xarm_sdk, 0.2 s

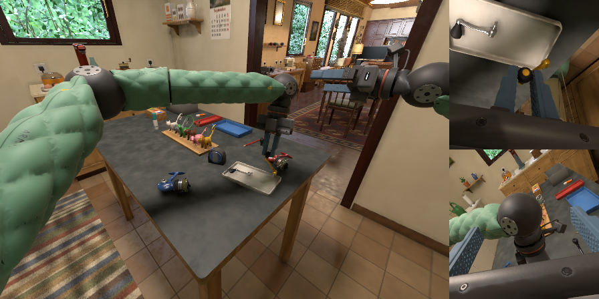R 669 -329 343, 76 65 -7, 58 -72 -38, 110. L 679 -204 117, -25 19 -95, -60 -80 0, 17. Camera 150 -13 429, 87 -7 -48, -8 -100 0
right.set_servo_cartesian([668.8, -329.0, 342.8, -100.5, -67.1, -39.6])
right.set_gripper_position(850)
left.set_servo_cartesian([679.3, -203.9, 116.6, 179.7, 18.2, -37.2])
left.set_gripper_position(134)

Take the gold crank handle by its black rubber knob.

right.set_servo_cartesian([669.2, -329.0, 342.5, -100.6, -67.2, -39.5])
left.set_servo_cartesian([680.9, -202.8, 132.3, 180.0, 16.0, -38.1])
left.set_gripper_position(0)
